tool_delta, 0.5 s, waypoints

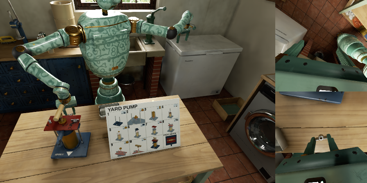R -406 773 685, 1 100 0, -91 1 -42, 39. L 440 537 1423, 0 100 0, -80 0 -59, 110. Base. Camera 850, 3 64 77, 100 -4 0

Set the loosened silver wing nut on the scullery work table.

R528506555500502513462 L500500500 B500500500
